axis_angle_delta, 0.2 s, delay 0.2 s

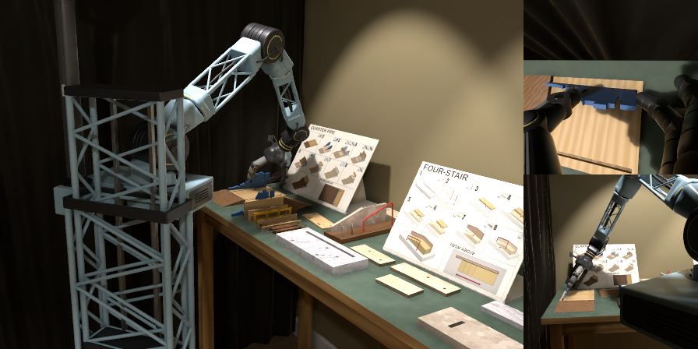R 800 -23 911, 14 58 -80, 80 -54 -25, 76, tips 0 -54 176, 30 94 176, 0 45 178, -30 94 177. Camera -1328 -897 1505, 90 37 -25, 38 -92 1

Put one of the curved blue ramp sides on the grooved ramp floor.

position: 0.6 0.5 0.1; rotation: -0.78 0.62 0.04 8.1; gripper: 6.1; thumb: 0.0 1.0 -0.1; index: 0.0 0.0 0.0; middle: 0.0 -1.4 -0.3; ring: 0.0 0.1 -0.1
